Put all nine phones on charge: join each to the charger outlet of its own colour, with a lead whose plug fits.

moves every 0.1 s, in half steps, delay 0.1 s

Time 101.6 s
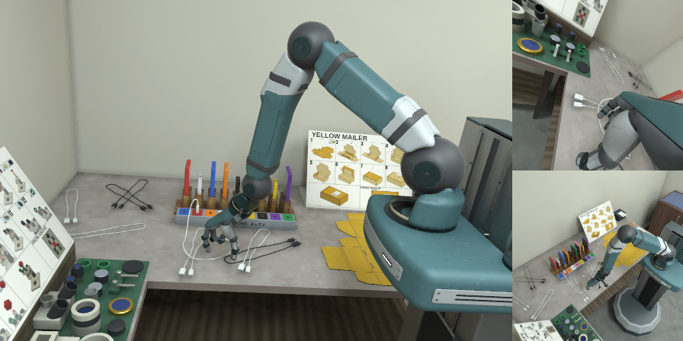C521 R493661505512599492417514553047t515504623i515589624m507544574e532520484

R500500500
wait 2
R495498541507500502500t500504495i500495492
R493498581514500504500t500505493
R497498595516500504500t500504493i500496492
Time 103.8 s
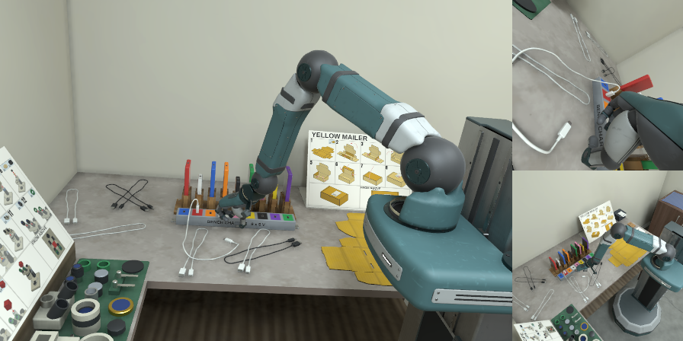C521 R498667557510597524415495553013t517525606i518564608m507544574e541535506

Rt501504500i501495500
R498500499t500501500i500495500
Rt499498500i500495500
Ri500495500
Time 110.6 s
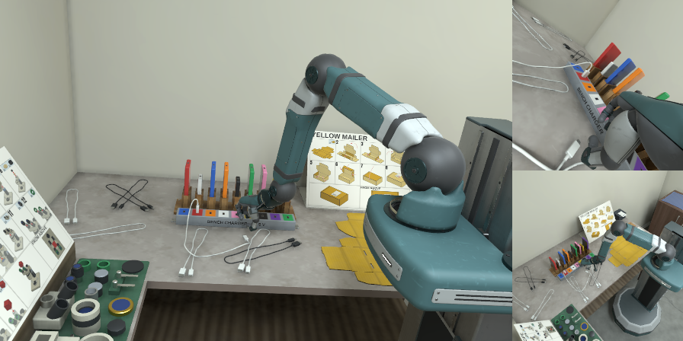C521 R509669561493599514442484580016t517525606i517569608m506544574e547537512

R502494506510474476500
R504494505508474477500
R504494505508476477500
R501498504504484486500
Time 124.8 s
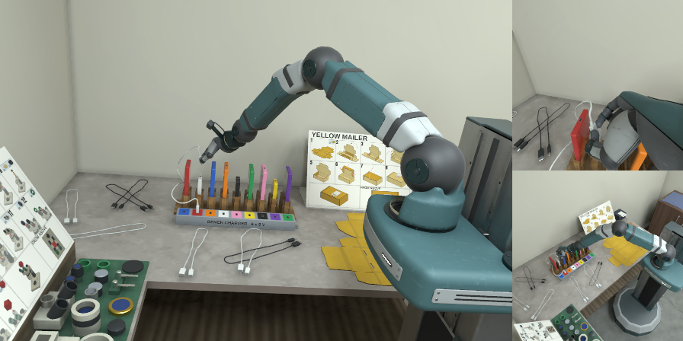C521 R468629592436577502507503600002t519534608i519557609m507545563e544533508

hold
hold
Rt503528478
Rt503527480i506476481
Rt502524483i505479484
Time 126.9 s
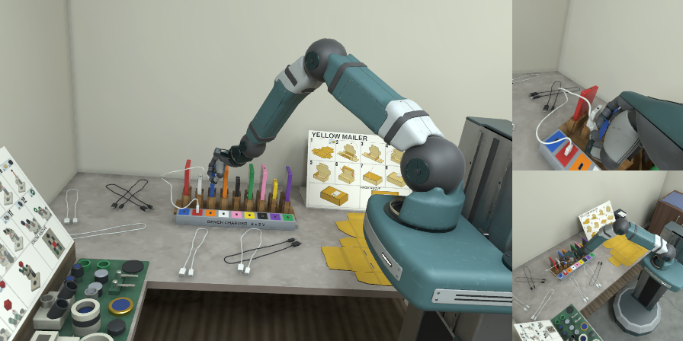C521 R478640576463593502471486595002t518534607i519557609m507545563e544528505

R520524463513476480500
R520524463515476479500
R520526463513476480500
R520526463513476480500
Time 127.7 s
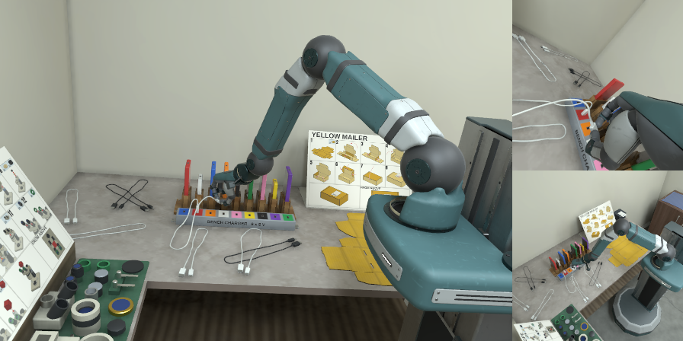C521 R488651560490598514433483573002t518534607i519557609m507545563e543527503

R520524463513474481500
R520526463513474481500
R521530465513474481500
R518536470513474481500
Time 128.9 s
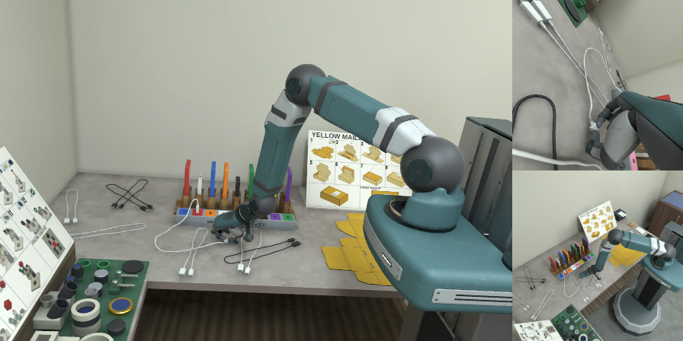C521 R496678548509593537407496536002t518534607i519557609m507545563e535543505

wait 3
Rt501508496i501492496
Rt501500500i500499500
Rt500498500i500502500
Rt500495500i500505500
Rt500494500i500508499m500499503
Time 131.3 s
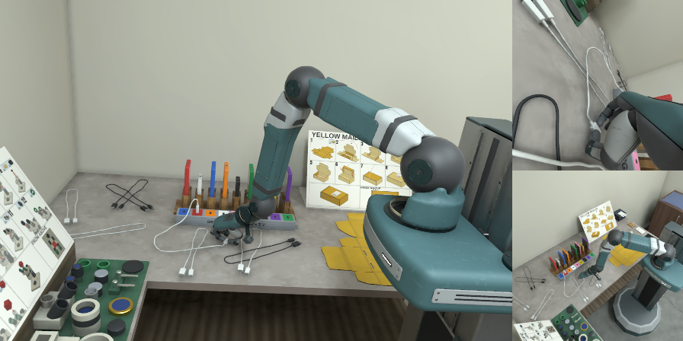C521 R496679548509593536407495536002t518534605i518558607m507544571e535545505

Rm500500497
Rt501504498m500500497
hold
Rm500500497
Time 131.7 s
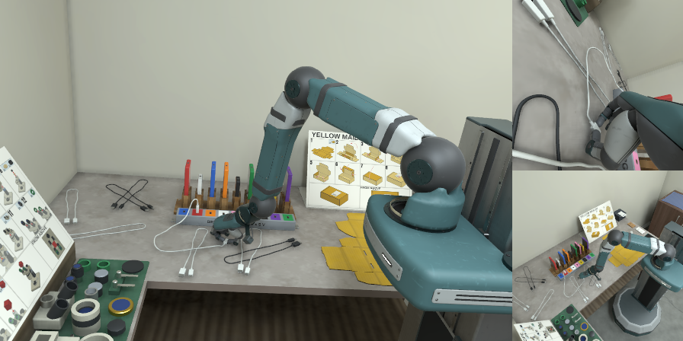C521 R496679548509593537407495536002t518534605i518558608m507544567e535545505

R500502500506494498500t501508497i502490495
R499500498515486495500t502513493i503486491m500501498
R501500498521480494500t502514493i503485491m500501498
R501500498525478493500t501515492i503484490
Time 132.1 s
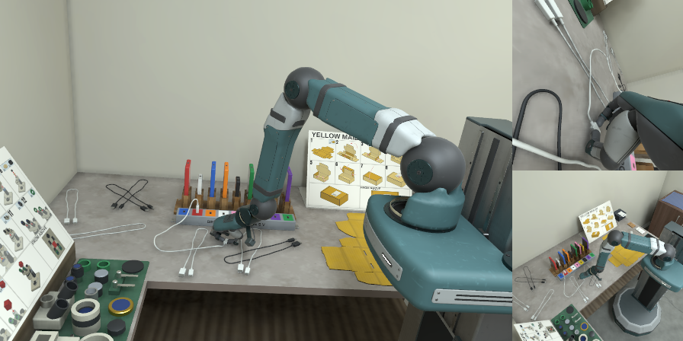C521 R496678548508589544404495529002t518534606i519558608m507545564e535545505

R501502498527478492500
R501502498527478494500
R501502498528480496500
R501502498530482497500
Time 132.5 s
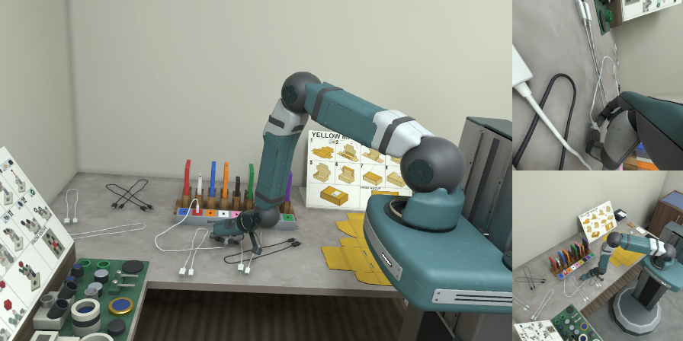C521 R496678548504578562401496512002t517534606i519558608m507545563e533548505

R501502498530482497500
R501502498532484497500
R502502499525488499500
R502502499513494500500
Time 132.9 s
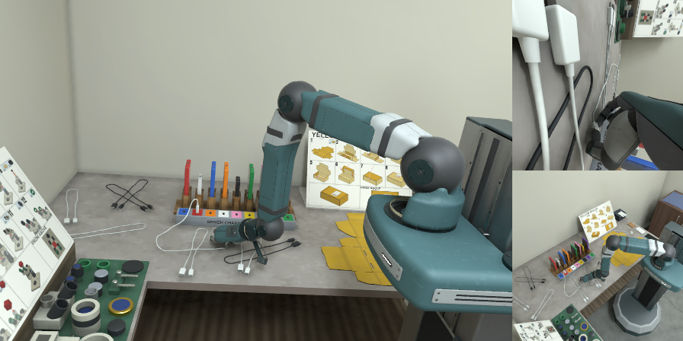C521 R496677548497563578400497498002t517534606i519558608m507545563e532554504

R500502500
hold
R500502500500500500500
hold
hold
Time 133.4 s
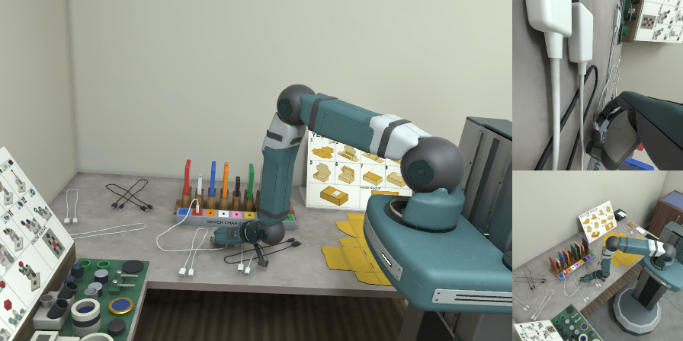C521 R495677548495560580400497497002t517534606i519558608m507545563e532556505

hold
R501498502
R501492502498502499500
R501476502492504500500t503515492
R501452502484508501500
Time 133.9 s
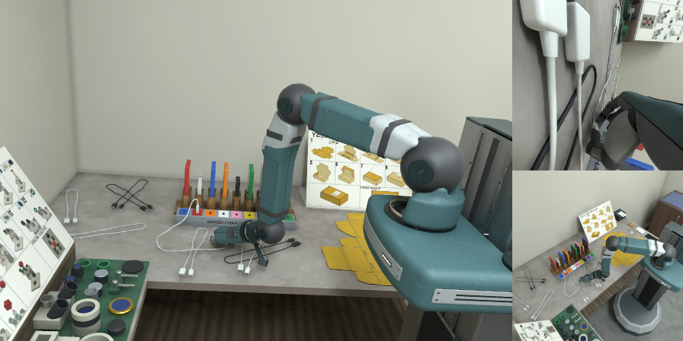C521 R495677548496561579400497497002t517534606i519558608m507545563e532554504

R499440502478512504500
R499444502474516510500
R494452508472520512500
R487456519472520512500
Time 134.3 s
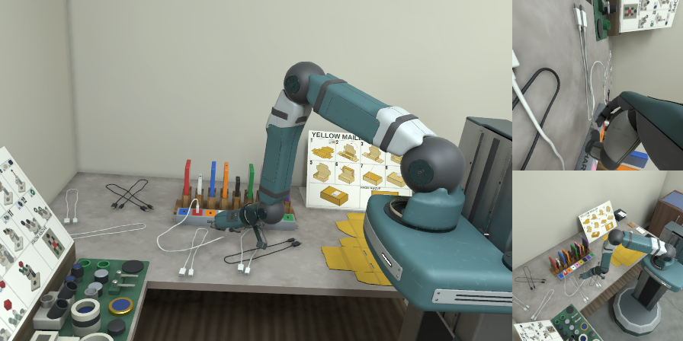C521 R495666548500572569400493507002t518534606i519557608m507545563e535540503

R478456525474520512500
R472456531474522512500
R466458535474522512500
R465458535475522514500
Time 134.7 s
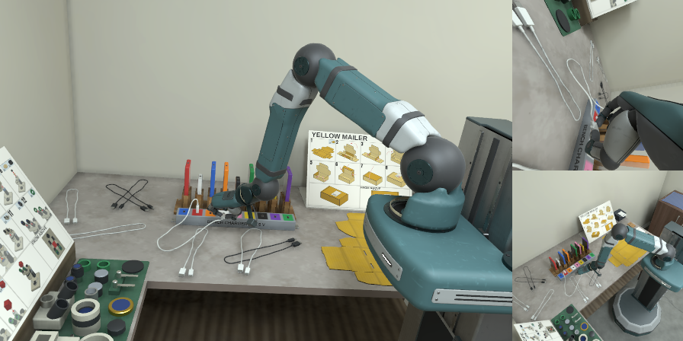C521 R491657553502585553404487524002t518534606i519557608m507545563e538530501

R465458535477522513500
R465458535476522511500
R465458535476522511500
R466458535477524513500
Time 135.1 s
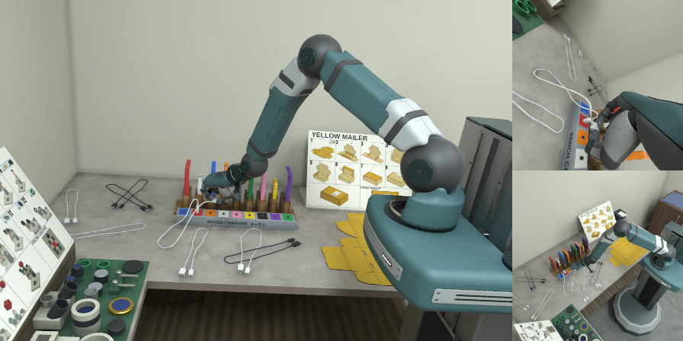C521 R484648560501593536411485543002t518534606i519557608m507545563e540526500

R466460533477524513500
R466460535476524511500
R466460535478524511500
R466460535478524511500
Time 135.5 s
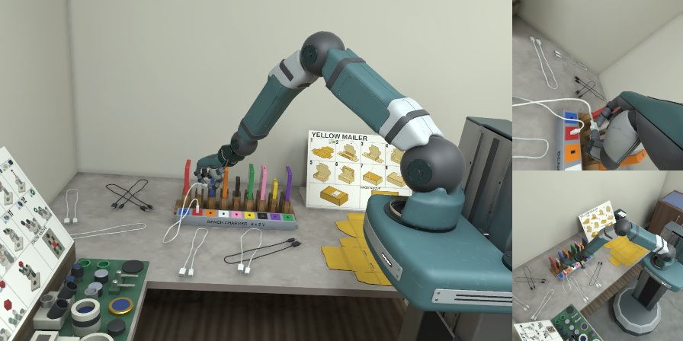C521 R476639567498598519422487561002t518534606i519557608m507545563e541525500

R466462535478526511500
R470464532479526513500
R477472530484526515500
R488482529486526517500
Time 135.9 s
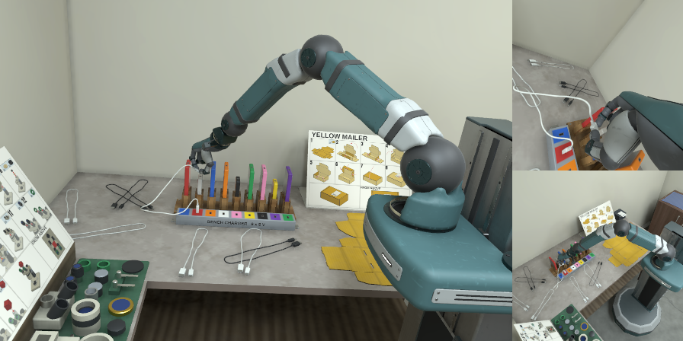C521 R468631574491600503437492577002t518534606i519557608m507545563e541527501

R495492526489528518500
R500496523490528522500
R504500522492528521500
R506500521492526521500
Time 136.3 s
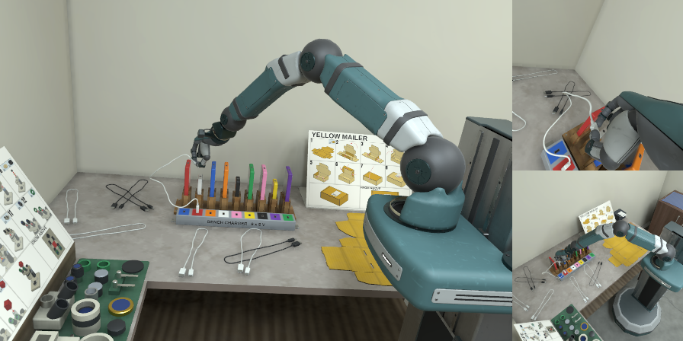C521 R466628579477597497455493589002t518534606i519557608m507545563e542529503

R506500521492526521500
R506502521490526522500
R507502523490526522500
R507502523492526523500
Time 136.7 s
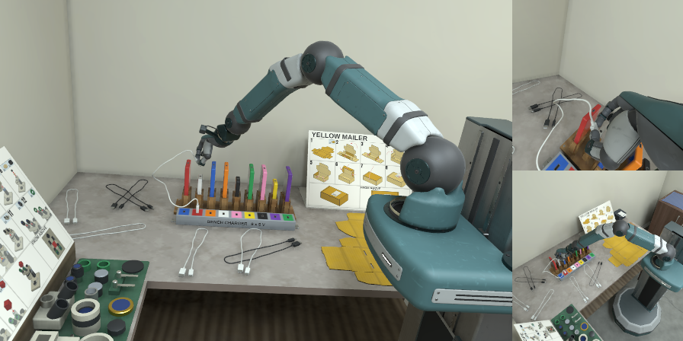C521 R467628584461592496475494597002t518534606i519557608m507545563e543530505

R507502523492526523500
R506500521490524524500
R506500521490524524500
R508502521490524524500
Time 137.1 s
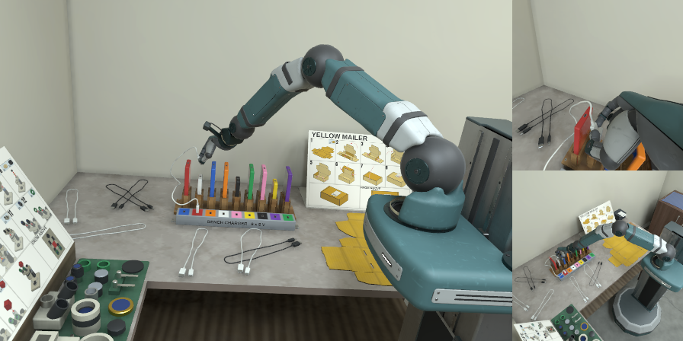C521 R467628589445583499495498600002t518534606i519557608m507545563e544532507

R507502517493518519500
R504502507497508509500
R501500502
R500498500500500500500
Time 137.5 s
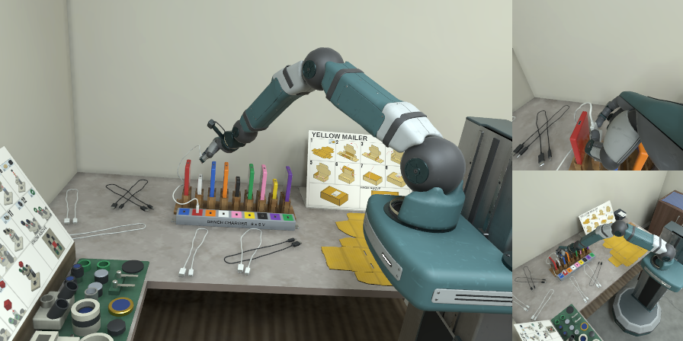C521 R468628592434575502508504600002t518534606i519557608m507545563e544534508

hold
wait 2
R500500500
R497500503
R475502514501500504500
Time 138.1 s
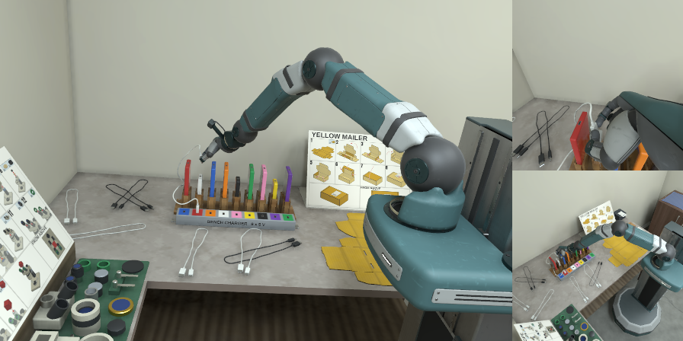C521 R468628592434575502508504600002t518534606i519557608m507545563e544534508

R453504524500502508500
R452506527500502508500
R461504522502500506500
R471500515501500504500
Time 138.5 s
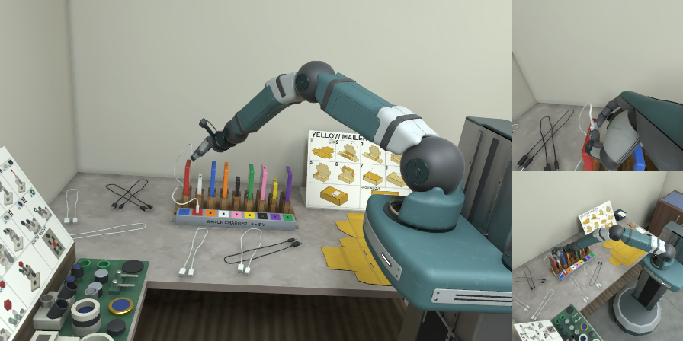C521 R459629597431572503509504600002t518534606i519557608m507545563e541542509

R478502511501500504500
R489508505
R496510501
R500512500
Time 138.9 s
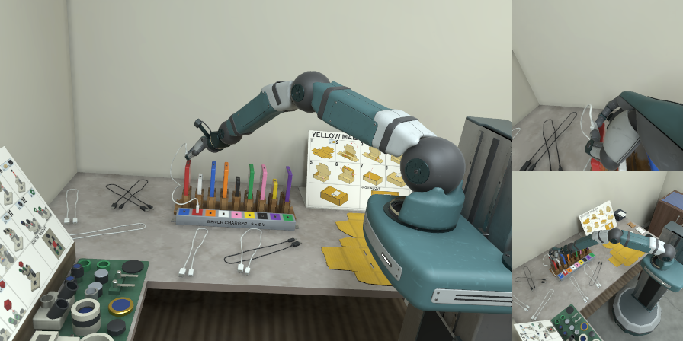C521 R455630599430571503508503600002t518534606i519557608m507545563e540548510

R502512499
R500508500
hold
hold
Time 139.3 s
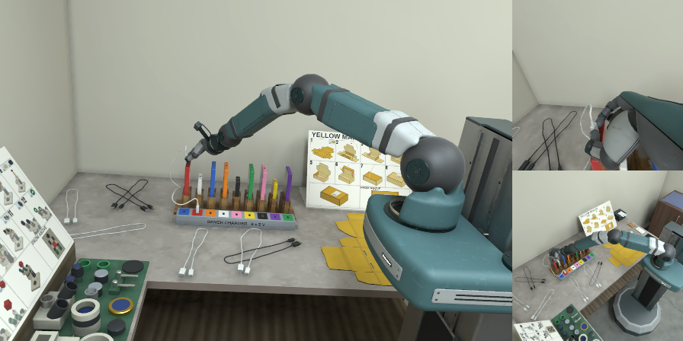C521 R455632599429571504508503600002t518534606i519557608m507545563e539550510

hold
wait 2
R502504499
R500508500
R500508500
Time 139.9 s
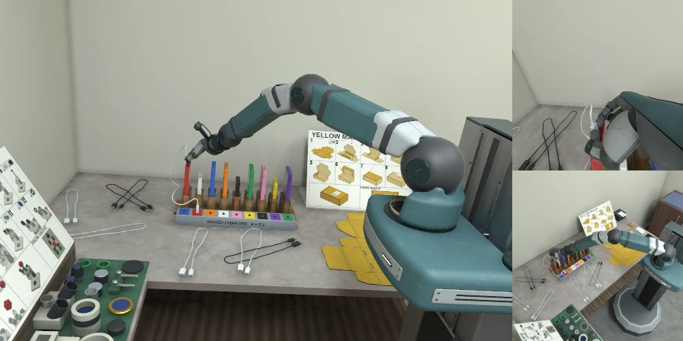C521 R455632599429571504508503600002t519534606i519557608m507545563e539550510

hold
hold
hold
hold
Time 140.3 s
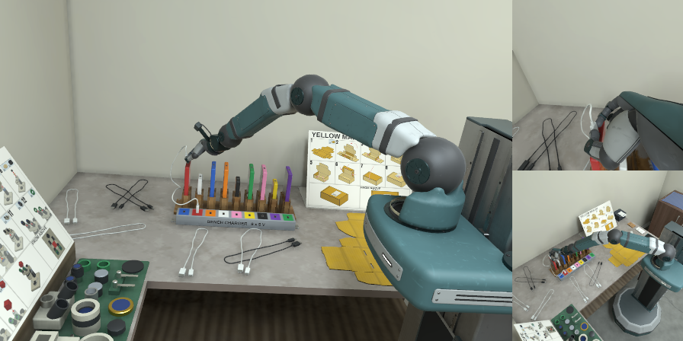C521 R455632599429571504508503600002t520534606i519557608m507545563e539550510

hold
R502506499
R504506499
R506506500
R506506500498502501500
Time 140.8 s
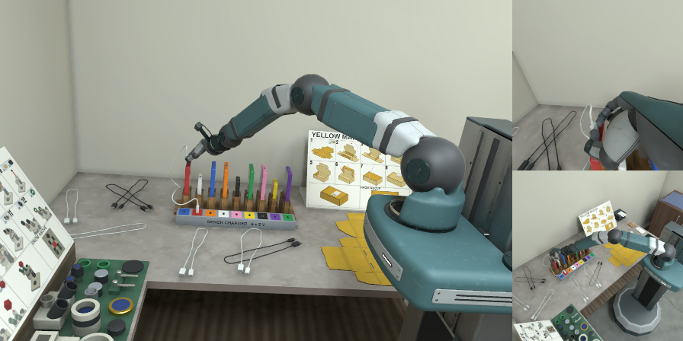C521 R456632599429571504509503600002t520534606i519557608m507545563e540550510

R504506499
R504506499
R506506500
R506504500499500498500
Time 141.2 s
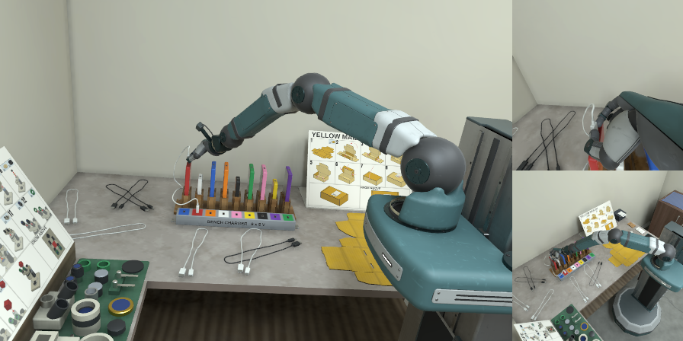C521 R457632599429570504509504599002t520534606i519557608m507545563e540549511

R504504501500496492500
R502504501500492485500t501515493i503484489
R501504502499490484500
R498504501501488483500
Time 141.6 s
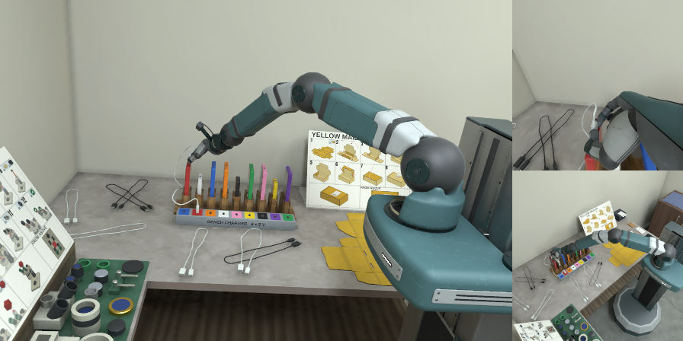C521 R458633599433574502507503600002t520534606i519557608m507545563e540549511

R500504500503486482500
R501506502503486482500
R501506502505486482500
R501506502506484484500
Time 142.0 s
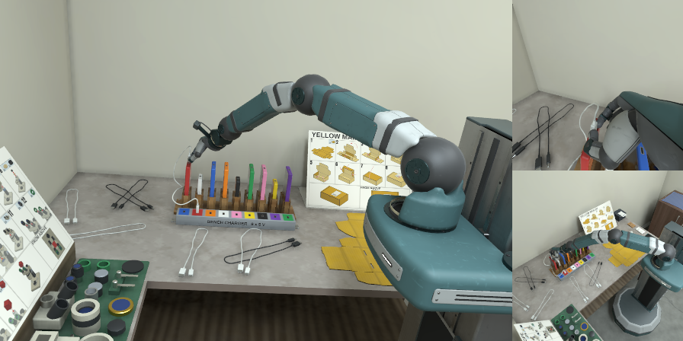C521 R458633600443582498498501600002t520533607i519556608m507545563e540550511

R498504501507488489500t499516492i503486490
R499504498510492497500
R501504496
R501504496
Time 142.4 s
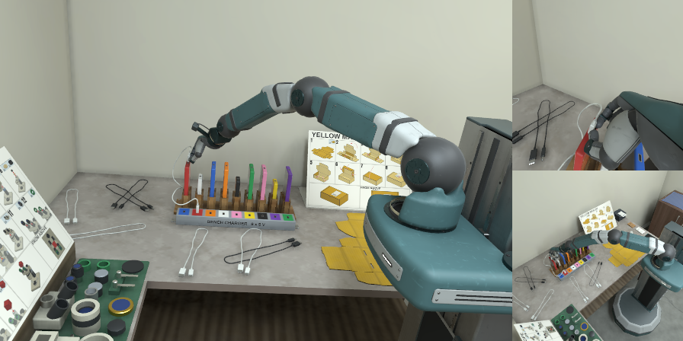C521 R458633600450586498489496599002t519533607i519556607m507545563e540551511

hold
R498504501t501517490i502488493
Rt502516489i500496500
Rt502515489i499499506
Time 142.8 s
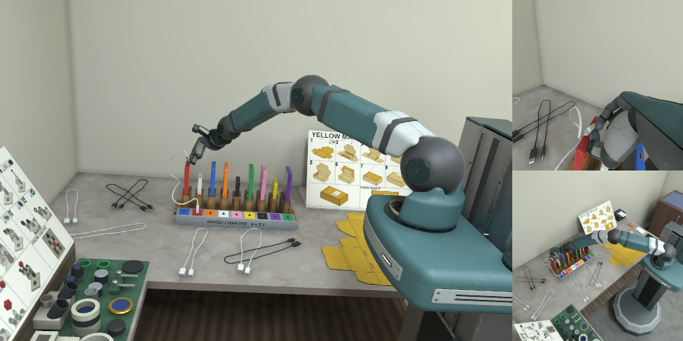C521 R458634599450586498489495599000t517536608i521545597m507545563e540550511

Rt503515490i499500508
Rt503516489i499499507
Rt501505497i498510511m500499503
Rt501505497m500499506
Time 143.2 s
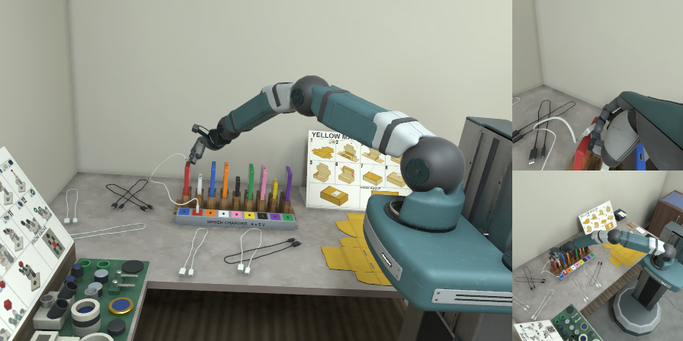C521 R458634599450586498489495599000t516538609i522540597m507545563e540551511

Rm500499508
Rm499499507
Ri498506507
Rm500500503
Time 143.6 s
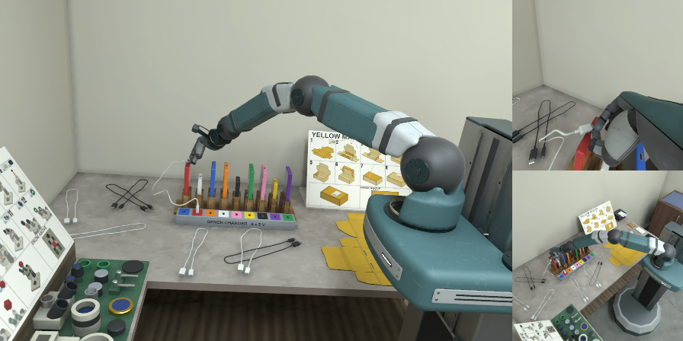C521 R458634599450586498489495599000t515538610i521545601m507543571e540551511

hold
hold
Rm500500501
hold
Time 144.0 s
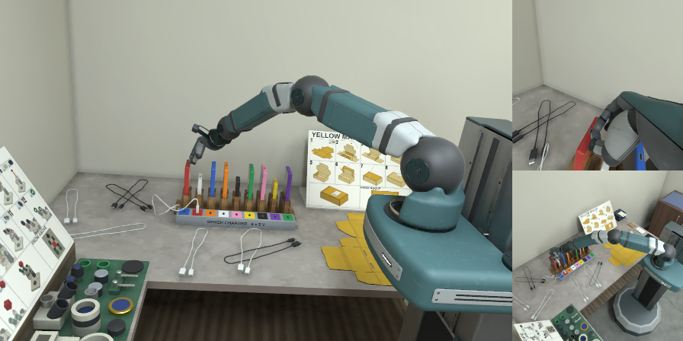C521 R458634599450586498489495599000t515538610i521545601m507543573e540551511

hold
hold
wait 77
R505486494t502503498i498506507
R510470485t501492506i496517515
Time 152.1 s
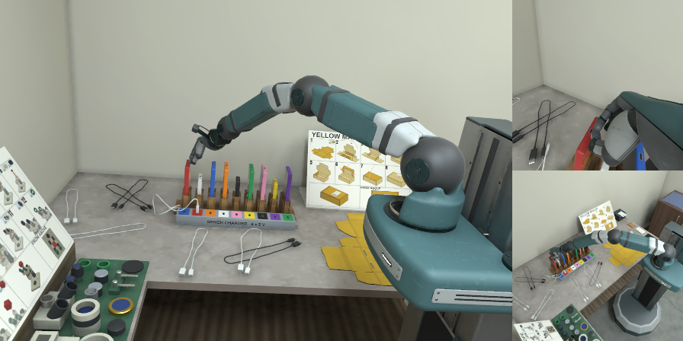C521 R458634599450586498489495599000t515538610i521545601m507543574e540551511

R515464460500498500500t501476511i494536522
R516468433499494498500t501472511i494541520
R510480414502486491500t499475507i498528508
R506496407504478484500t499485503i500513502
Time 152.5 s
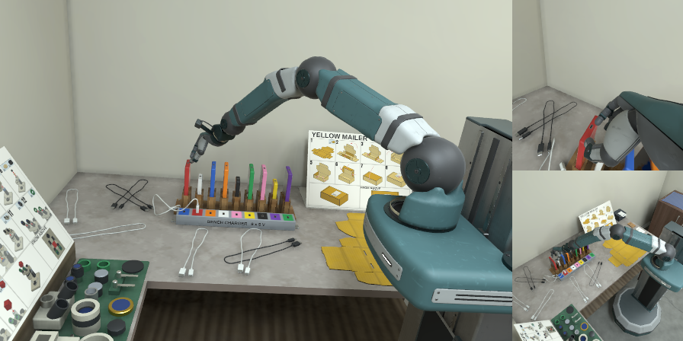C521 R461627591450586498487495599025t516519620i515576622m507543574e541537507

R501512418505476480500
R499526434504474478500
R497538449504474478500
R496546459504474478500
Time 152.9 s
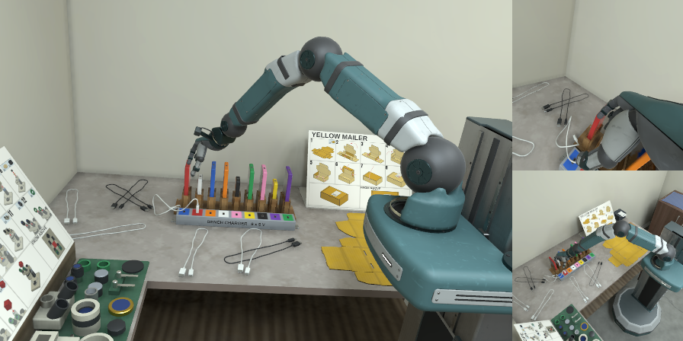C521 R463629573463593493469495595046t515505623i515589624m507543574e540527501

R497550463504474478500
R496548466506474477500
R498548465506472479500
R499546467505472480500
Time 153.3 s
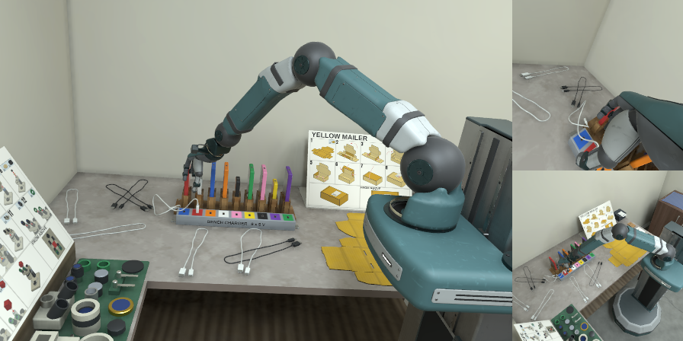C521 R463640565480598491450498587046t515505623i515589624m507543574e537531500

R500548471505474480500
R499546482505474480500
R496534516503480482500
R493520548502488487500
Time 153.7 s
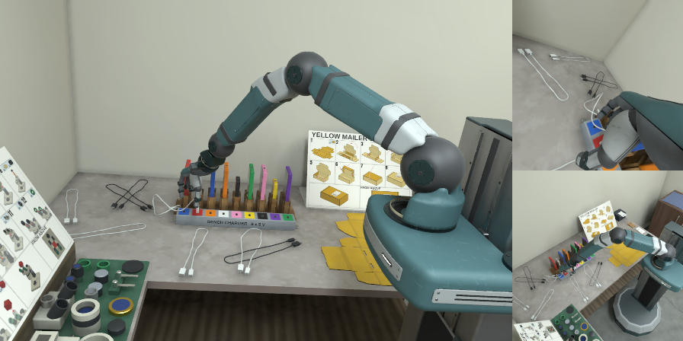C521 R463651559498600492434504575046t515505623i515589624m507543574e534537500

R494510558502494491500
R498502549500498494500
R500498527501500498500
hold
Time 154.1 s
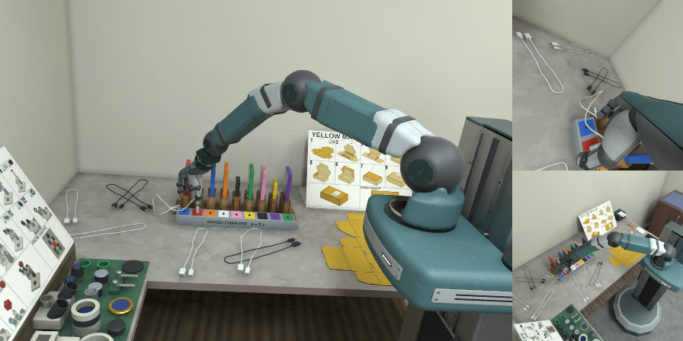C521 R463653570506600493430509571046t515505623i515589624m507543574e533548504

hold
hold
R500520500
R500542500
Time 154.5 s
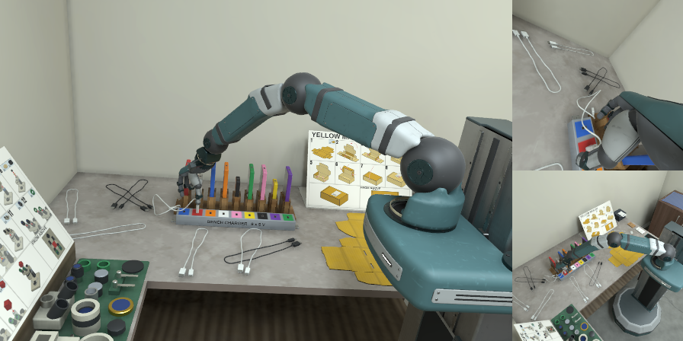C521 R463653571506600494430509571046t515505623i515589624m507543574e534548505

R498550501
R499546498
R500530479499498498500
R501512460497496497500
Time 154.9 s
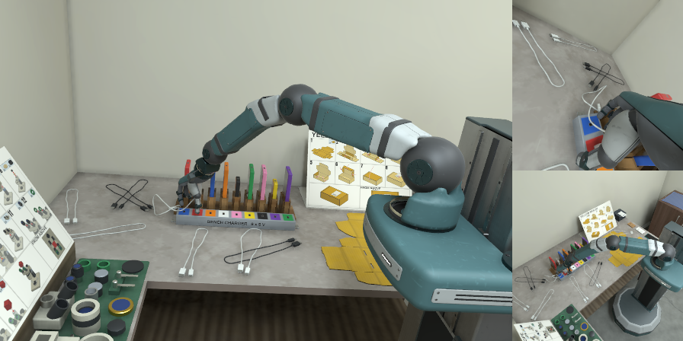C521 R462663571506600494430509571046t515505623i515589624m507543574e533556506

R503500453496494495500
R502502451496494495500
R498512457497494497500
R493526462498496499500
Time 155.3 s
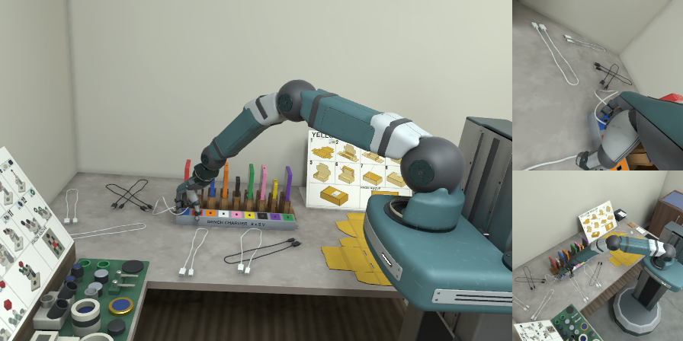C521 R463664562509599492427512568046t515505623i515589624m507543574e531552503

R488536468499496498500
R485538471500494500500
R480528468500494500500
R474516462500492500500i500501499
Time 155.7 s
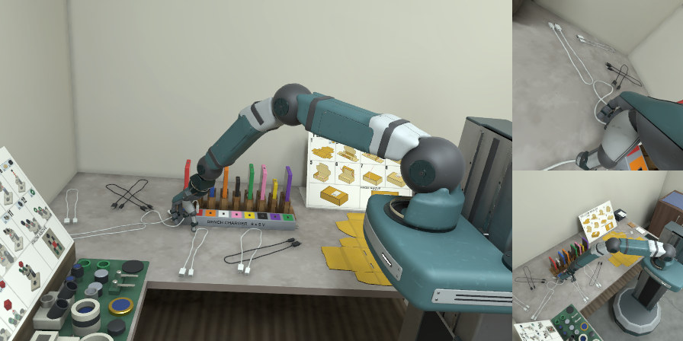C521 R461671555510599491425514565046t515505623i515589624m507543574e528555501

R470506461500492500500
R470500461500492500500
R469498459500492500500
R471500458500492500500i500500501
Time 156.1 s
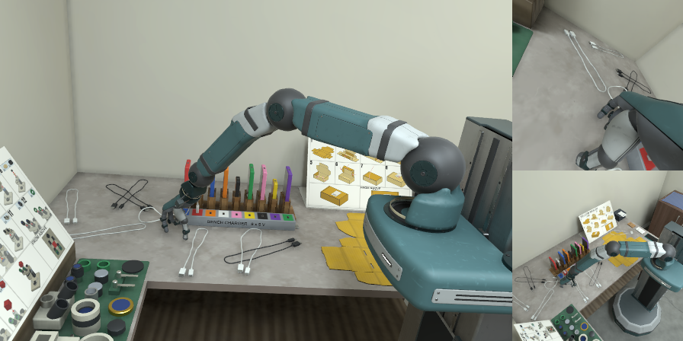C521 R455673546511599492421514560047t515505623i515590623m507543574e525557497

R471500458500492500500
R471500458500492500500
R472500456500492500500i500499500
R474500455500492500500
